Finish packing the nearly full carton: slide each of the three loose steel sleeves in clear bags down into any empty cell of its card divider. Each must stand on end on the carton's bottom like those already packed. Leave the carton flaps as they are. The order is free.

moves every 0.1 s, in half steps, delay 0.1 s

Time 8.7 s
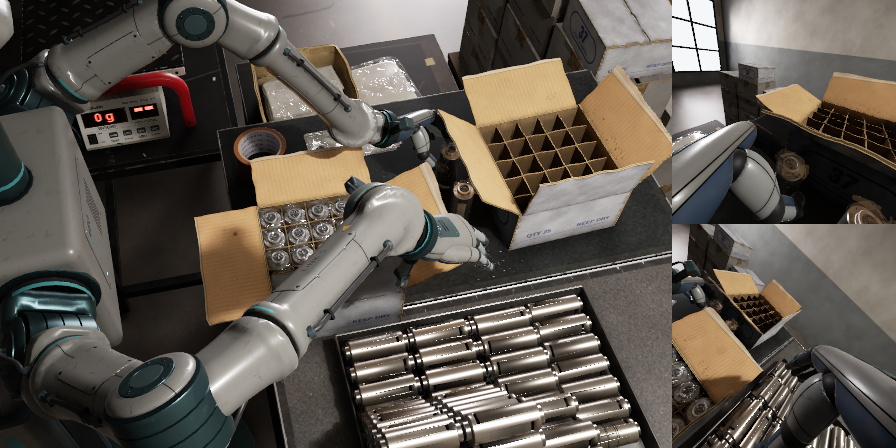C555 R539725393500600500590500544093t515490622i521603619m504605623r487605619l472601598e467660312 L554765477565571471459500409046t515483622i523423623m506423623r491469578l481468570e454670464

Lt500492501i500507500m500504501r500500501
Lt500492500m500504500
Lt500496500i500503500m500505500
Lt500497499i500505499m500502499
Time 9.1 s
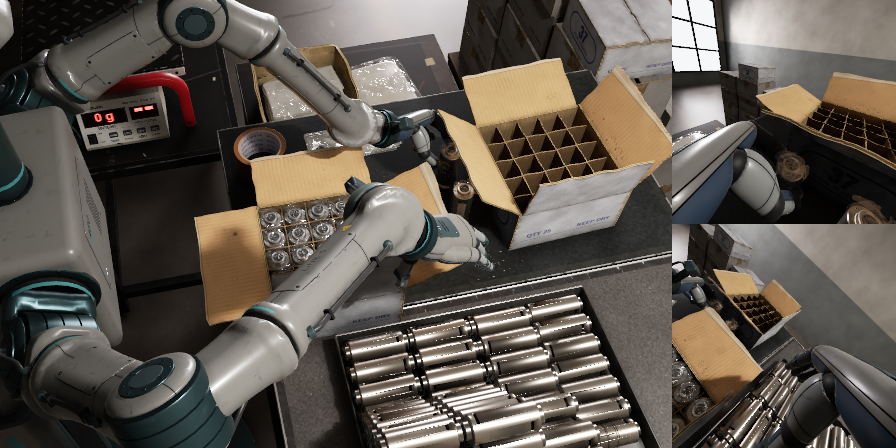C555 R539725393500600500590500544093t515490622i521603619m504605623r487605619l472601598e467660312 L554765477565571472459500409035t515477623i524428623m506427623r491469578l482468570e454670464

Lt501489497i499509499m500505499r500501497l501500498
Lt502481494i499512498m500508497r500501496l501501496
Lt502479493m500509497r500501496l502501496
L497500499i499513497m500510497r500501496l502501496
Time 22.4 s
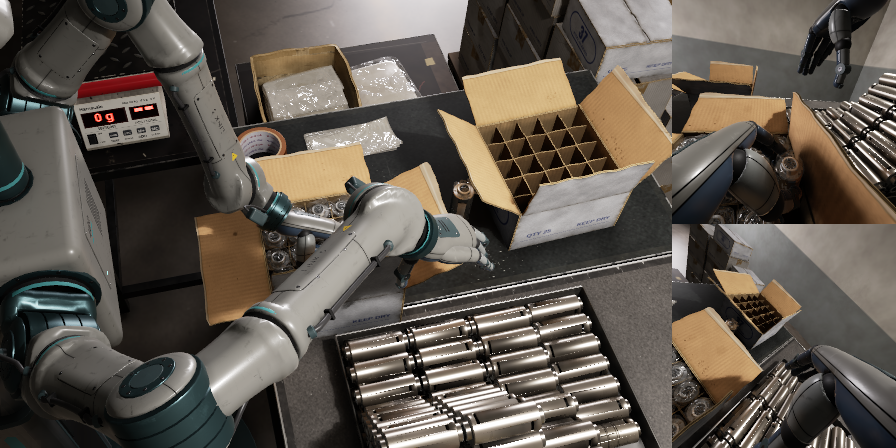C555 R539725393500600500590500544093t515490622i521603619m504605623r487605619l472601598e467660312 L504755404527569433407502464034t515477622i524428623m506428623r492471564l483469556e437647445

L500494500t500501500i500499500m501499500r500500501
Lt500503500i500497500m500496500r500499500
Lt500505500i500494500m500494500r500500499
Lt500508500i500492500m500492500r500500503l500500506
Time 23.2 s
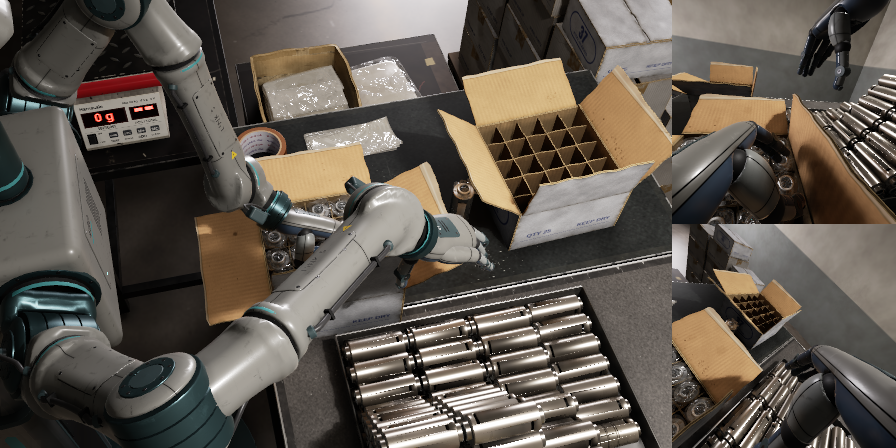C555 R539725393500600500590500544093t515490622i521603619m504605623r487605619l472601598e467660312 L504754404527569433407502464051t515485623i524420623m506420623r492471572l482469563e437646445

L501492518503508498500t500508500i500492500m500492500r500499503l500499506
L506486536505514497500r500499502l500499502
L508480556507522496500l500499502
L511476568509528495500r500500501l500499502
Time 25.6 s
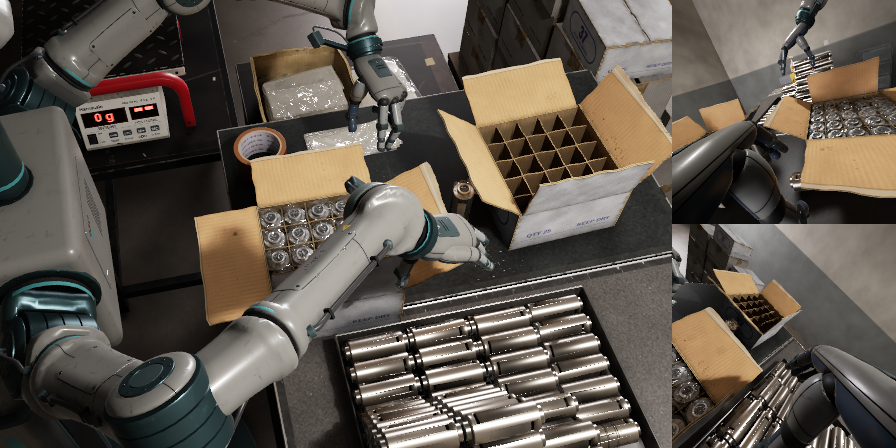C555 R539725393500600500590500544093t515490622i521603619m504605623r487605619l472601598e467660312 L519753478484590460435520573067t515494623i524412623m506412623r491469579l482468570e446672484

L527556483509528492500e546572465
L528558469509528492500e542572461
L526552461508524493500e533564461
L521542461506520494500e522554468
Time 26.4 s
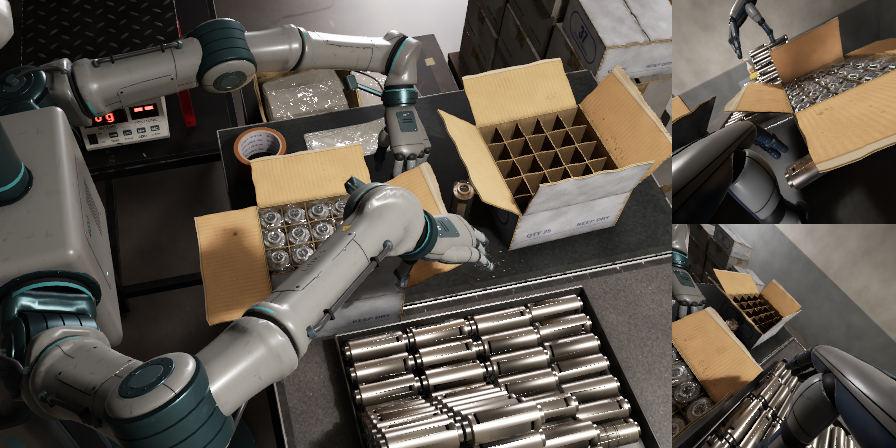C555 R539725393500600500590500544093t515490622i521603619m504605623r487605619l472601598e467660312 L527772467481595477465516592067t515494623i524412623m506412623r491469579l482468570e460698470

hold
hold
L499500498t500498500i500499500m500501500
L496512493t500494500i500509500m500505500
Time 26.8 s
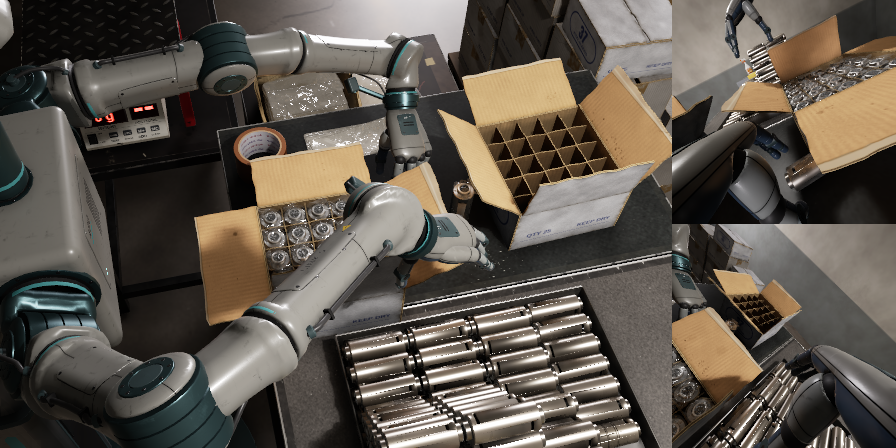C555 R538725393500600500590500544093t515490622i521603619m504605623r487605619l472601598e467660312 L527772467481595477465515592067t515494623i524412623m506412623r491469579l482468570e460699469

L494524487e504502484
L492530484i500508500m500505500e506504480
L490530483i500502500m500505500
L492524486i500501500m500505500
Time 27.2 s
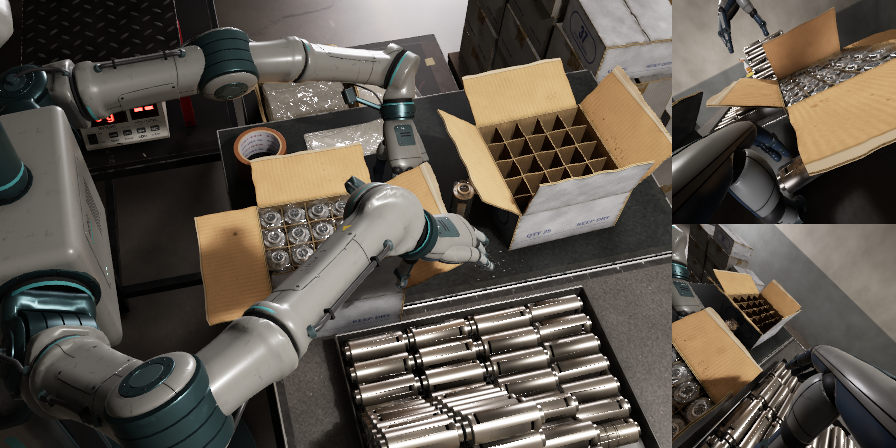C555 R539725393500600500590500544093t515490622i521603619m504605623r487605619l472601598e467660312 L526777464481595477465515592054t515488623i524421623m506417623r491469579l482468570e461699466

L497516490t500498500
Lt500496500
Lt500497499i500501500m500502499r500500499
L500500500t501491498i499505500m500505499r500501497l501501498
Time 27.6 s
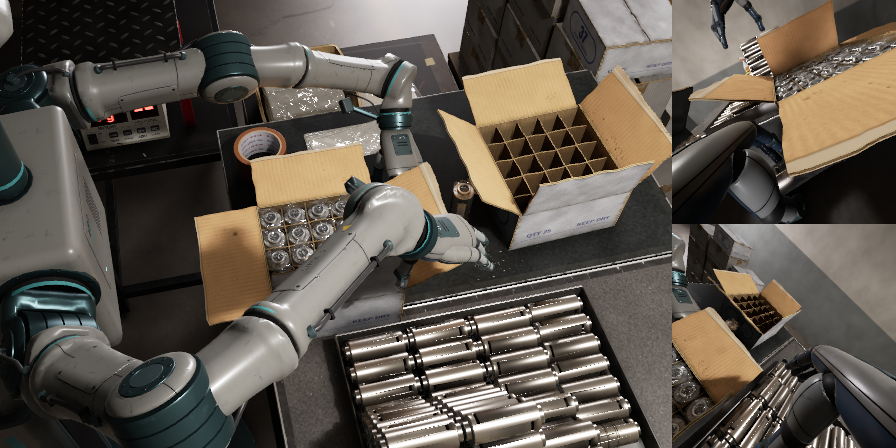C555 R539725393500600500590500544093t515490622i521603619m504605623r487605619l472601598e467660312 L525780463481595477465515592049t515485623i524421623m506421623r491469578l482468570e462700465

Lt500499499i500502499m500501499r500500499l500500501
Lt500497500i500505500m500505500
Lt499493501i500505500
Li500503500
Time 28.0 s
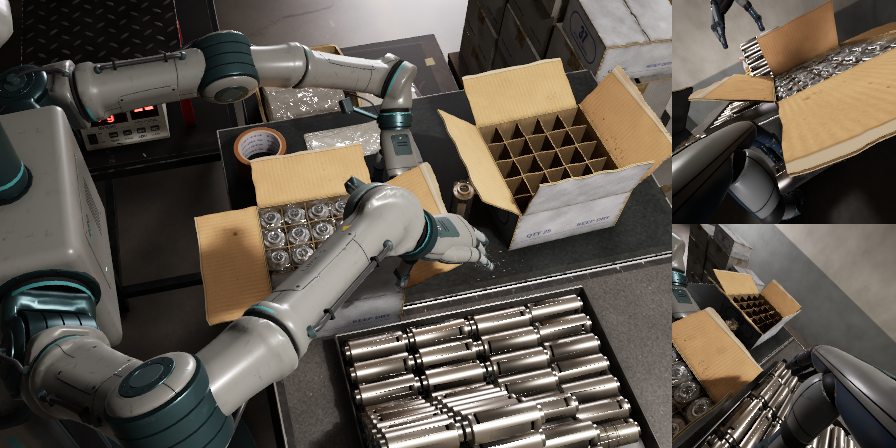C555 R539725393500600500590500544093t515490622i521603619m504605623r487605619l472601598e467660312 L525780463481595477465515592040t515481622i524426623m506426622r491469578l482468570e462700465

Lt500496500i500505500m500504500
Lt500497499i500503500m500501500
Lt501488496i499508499m500506498r500501497l501500498
Lt502478493i499512498m500509497r500501496l502501496
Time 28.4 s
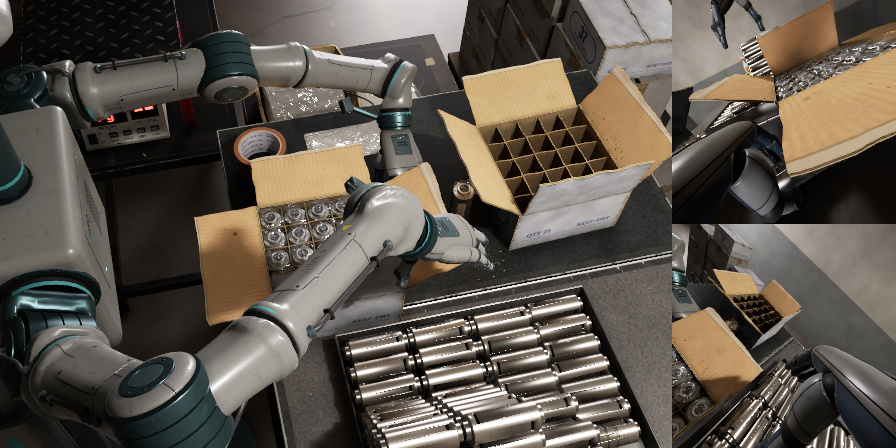C555 R539725393500600500590500544093t515490622i521603619m504605623r487605619l472601598e467660312 L525780463481595477465515592035t515478622i524428623m506428623r491469578l482468570e462700465

Lt503476492i498514497m499511496r500501496
Lt503475492i498514497m499512497r500501496l502501496
Li498515497r500501496l501501496
L499498503i499514497r500501496l501501496
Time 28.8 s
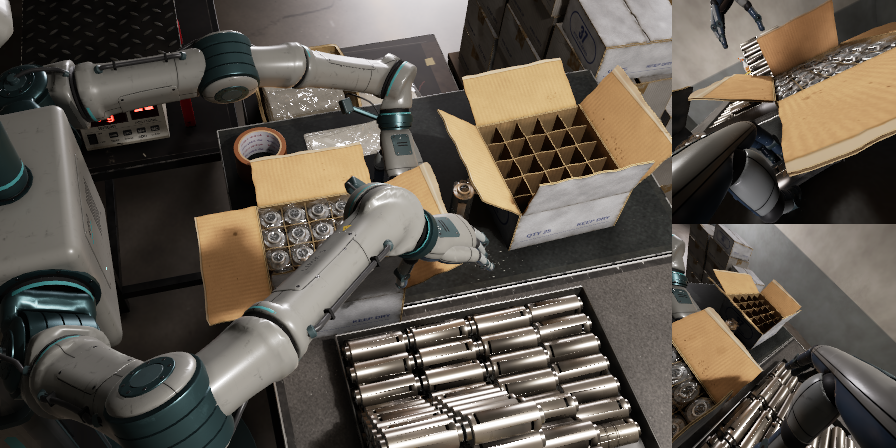C555 R539725393500600500590500544093t515490622i521603619m504605623r487605619l472601598e467660312 L525780463481595477465515592032t515476622i523429623m506430622r492470574l483469565e462700465

L499496510500492500500r500501496l501501496
L500494519499484498500r500501496l501500497
L502492529499476498500r500501496l501500497
L502492538500468500500m500510496r500501496
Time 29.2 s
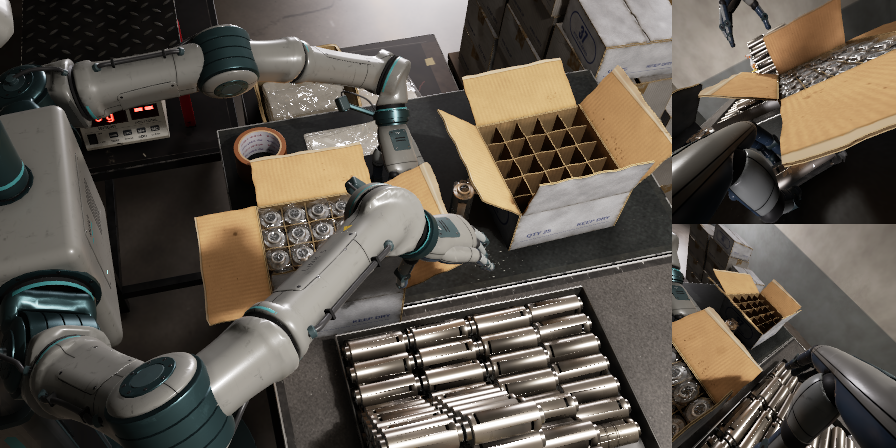C555 R539725393500600500590500545093t515490622i521603619m504605623r487605619l472601598e467660312 L525780465483595475458516589032t515477622i524429623m506430623r492471569l484470560e461697466

L506492541500464500500r500501496l500499498
L508494540500462500500
L508494537500462500500
L510496532500462500500r500499497l500500499
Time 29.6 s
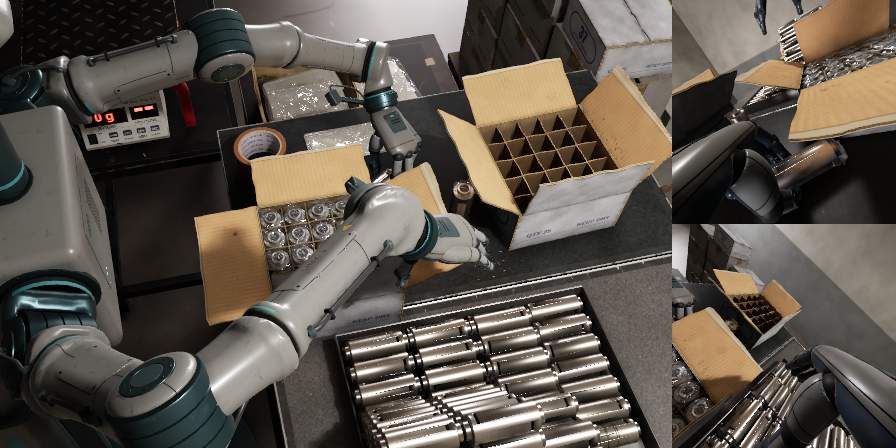C555 R539725393500600500590500544093t515490622i521603619m504605623r487605619l472601598e467660312 L527779474490595471435516574032t515477622i524429623m506430622r492472566l483469557e460692468

L512496528500462500500
L513496525500464500500
L515498524502462499500
L515500521502462499500
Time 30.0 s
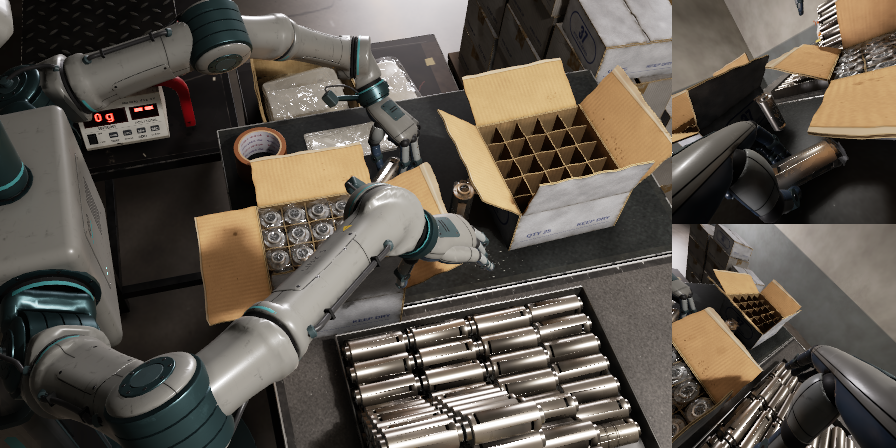C555 R539725393500600500590500544093t515490622i521603619m504605623r487605619l472601598e467660312 L530778480499595470416516552032t514477622i524430623m506430622r492471564l483469556e459687468

L515500517500462500500e498482497
L518500515500462500500
L519502512500466500500
L516502507500468500500
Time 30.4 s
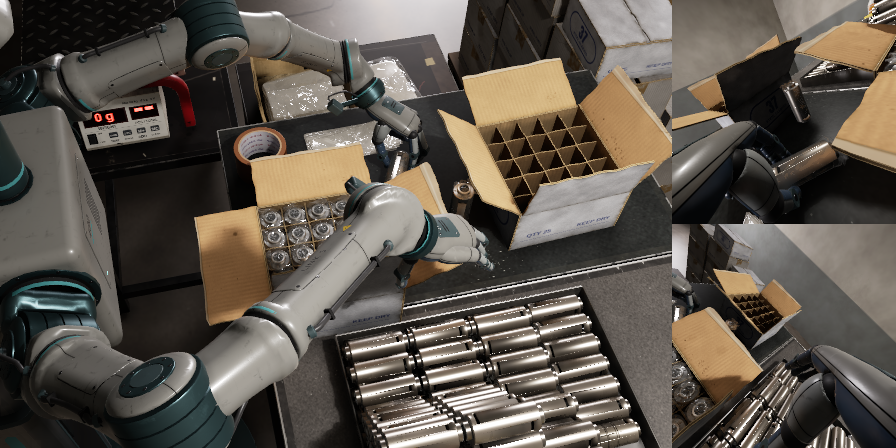C555 R539725393500600500590500545093t515490622i521603619m504605623r487605619l472601598e467660312 L534779484506595471406515529032t514477622i524430623m506430622r492471564l483469556e459683466

L514504503500474500500
L511504503502482499500
L505504501502490499500
hold
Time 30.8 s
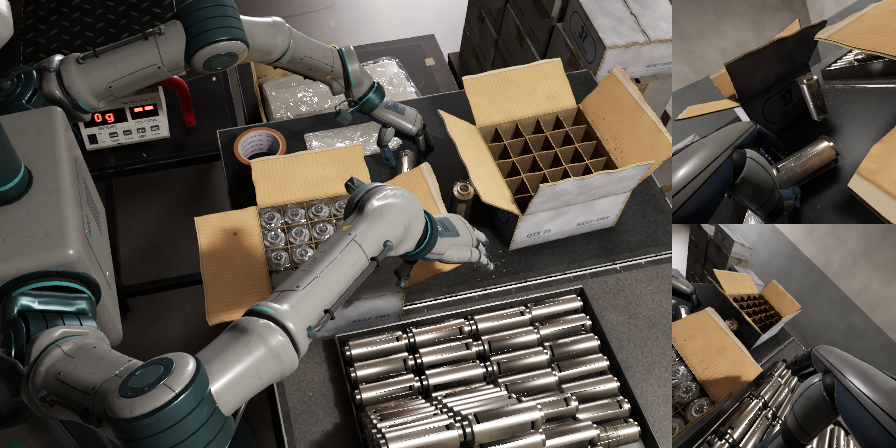C555 R539725393500600500590500544093t515490622i521603619m504605623r487605619l472601598e467660312 L537780485512595473402515510032t514477622i524430623m506430622r492471564l483469556e459682463

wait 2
L500500500t502487497i499507499m500505499
Lt501500500i500501500m500499500r500500501
Lt500502500i500498500m500498500r500501500
Lt500504500i500496500m500496500r500500499
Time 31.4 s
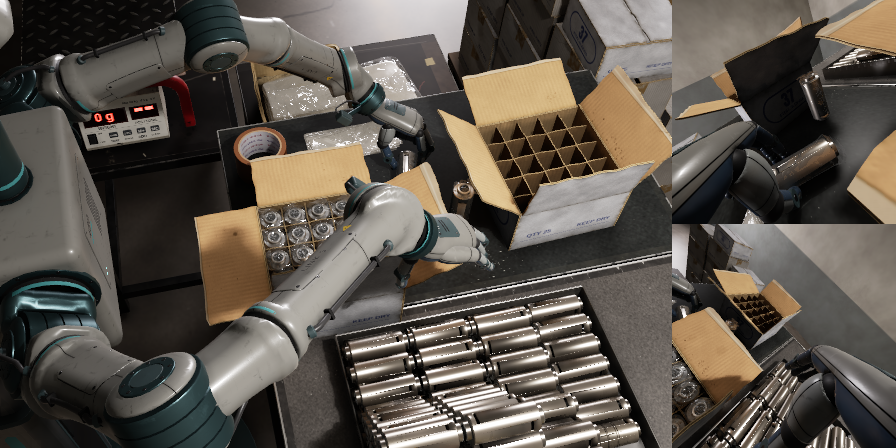C555 R539725393500600500590500544093t515490622i521603619m504605623r487605619l472601598e467660312 L537780485513595473402516509034t514478622i524429623m506429623r492471564l483469556e459682463

Lt500509500i500490500m500490500r500500503l500500502
Lt501508500i500490500r499499506l500500505
Lt501505500i500494500m500494500l500499510
Lr499498509l500499507
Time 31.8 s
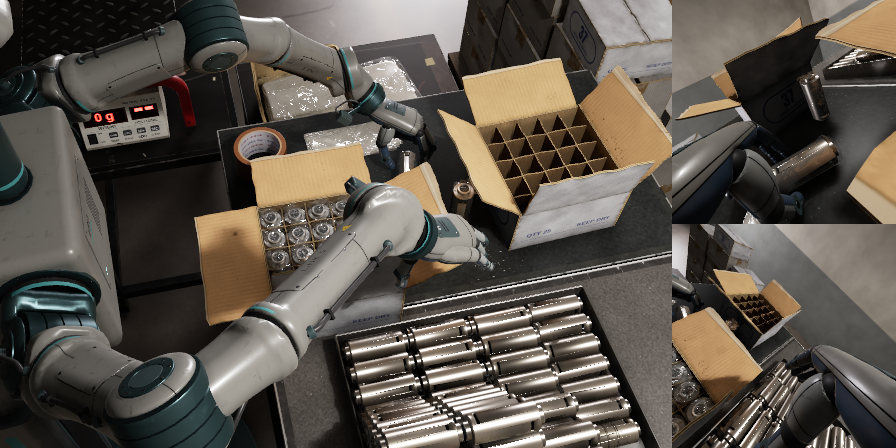C555 R538725393500600500590500544093t515490622i521603619m504605623r487605619l472601598e467660312 L537780485513595473402516509050t514485622i524420623m506420623r492472567l483470558e459682463

Le494494518
Lr500498504l500500502e482486548
Lr500499503l500499506e472484566
Le466488572
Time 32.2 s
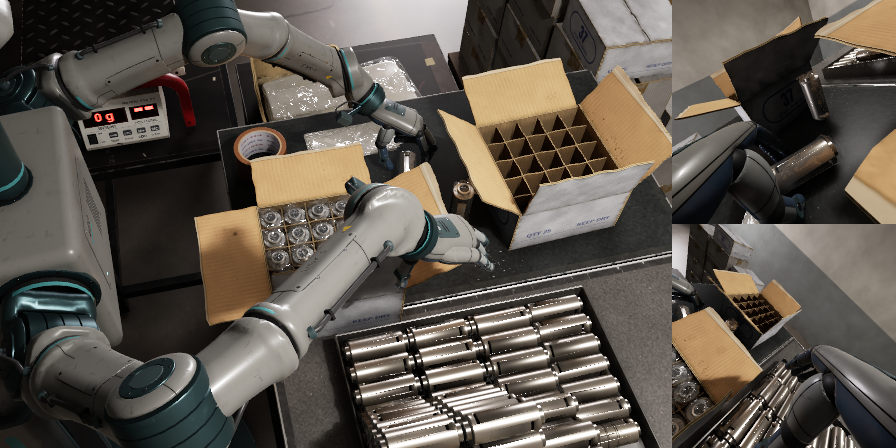C555 R539725393500600500590500544093t515490622i521603619m504605623r487605619l472601598e467660312 L537780485512596473402515509053t515487622i524418623m506419623r491470576l483469565e457680467

Lt500499500e467496569
Le465502566
Le465508561
Le468514555
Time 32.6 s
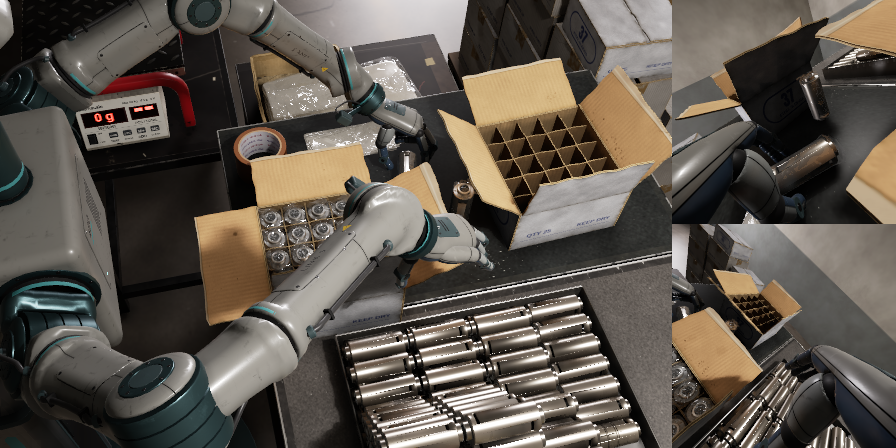C555 R539725393500600500590500545093t515490622i521603619m504605623r487605619l472601598e467660312 L537780485512595473402515509053t515486622i524418623m506419623r491469579l482468570e450679482

L499500503e471518548
Le474520542
Le475520536
Le479522531
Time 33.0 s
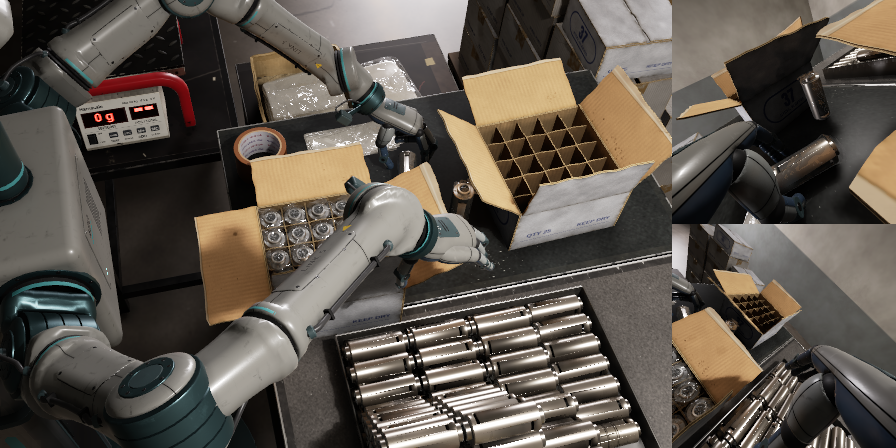C555 R539725393500600500590500545093t515490622i521603619m504605623r487605619l472601598e467660312 L537780485512595473402515509052t515486622i524418623m506419623r491469579l482468570e444682493

Le482522528
Le483518522
L500500496505498501500
L501498483516498504500
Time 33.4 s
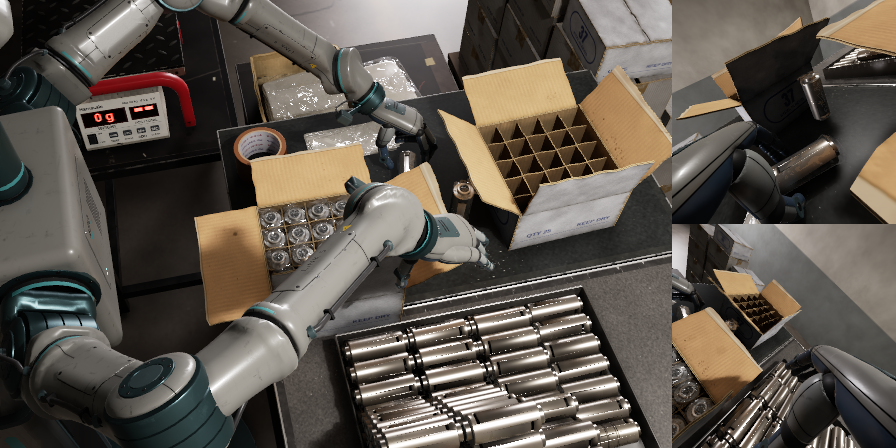C555 R539725393500600500590500544093t515490622i521603619m504605623r487605619l472601598e467660312 L537780485512595473402515509052t515486622i524418623m506419623r491469579l482468570e439687499

L501494471527500509500
L501496467533500513500
L502496468535500511500
L500498469537500510500
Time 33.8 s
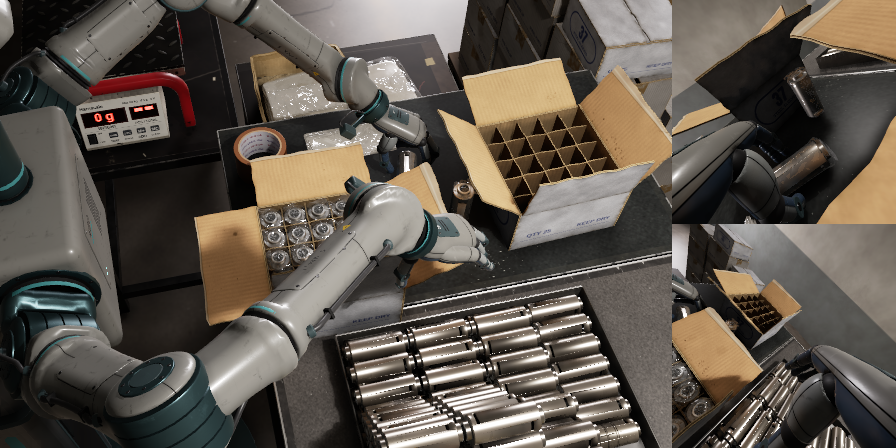C555 R539725393500600500590500544093t515490622i521603619m504605623r487605619l472601598e467660312 L537780481507599490401508511052t515486622i524418623m506419623r491469579l482468570e445678489

L500502469536500513500
L499504468536500513500
L501502467535500511500
L500504472532498511500
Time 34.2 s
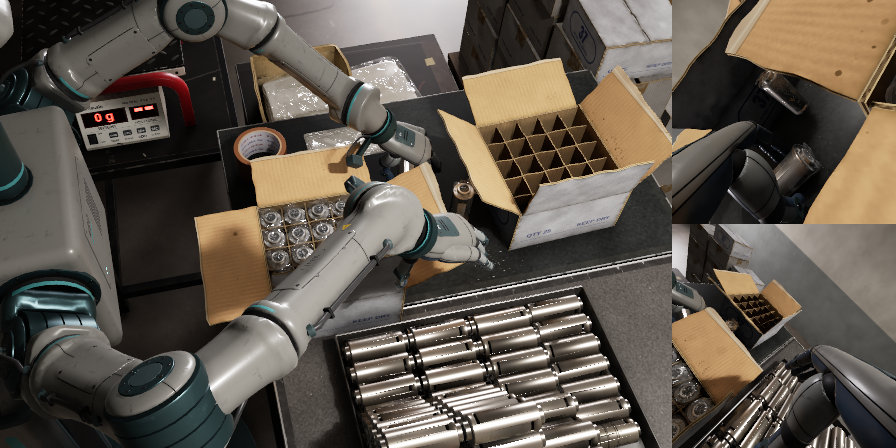C555 R538725393500600499590501545093t515490622i521603619m504605623r487605619l472601598e467660312 L536780475498599517401497512052t515486622i524418623m506419623r491469579l482468570e454670463

L502502480523498507500
L501502490511500503500
L499502498
hold
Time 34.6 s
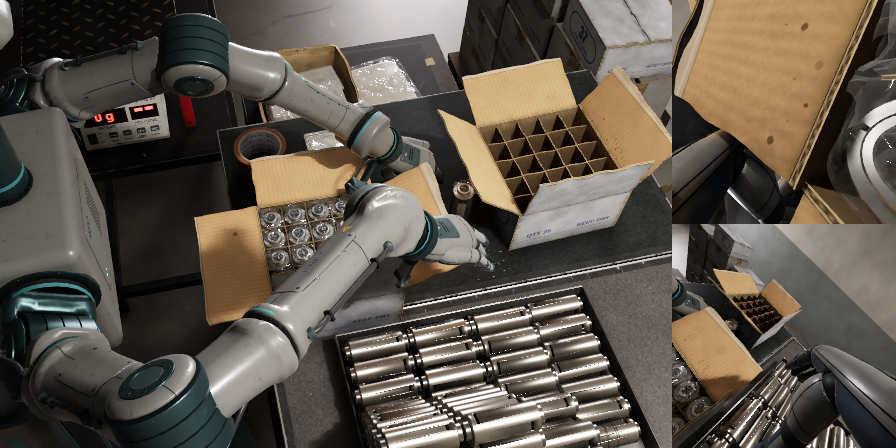C555 R539725392500600500590500544093t515490622i521603619m504605623r487605619l472601598e467660312 L537780471494594533401490510052t515486622i524418623m506419623r491469579l482468570e457672441

hold
Lt500490500i500510500m500510500
Lt500489500i500511500m500512500
Li500510500m500511500
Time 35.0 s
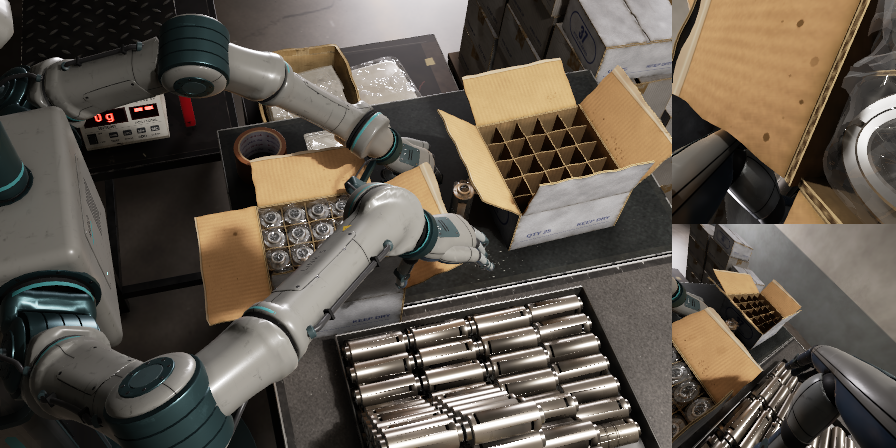C555 R539725393500600500590500544093t515490622i521603619m504605623r487605619l472601598e467660312 L536780471494594533401490510049t515484622i524420623m506421623r491469579l482468570e457672440

Lt500506500i500506500m500505500
Lt500500498i499504499m500502499r500500498
Lt501490497i499507499m500505498r500501496l501500497
Lt502480494i498510497m499509496l501501496
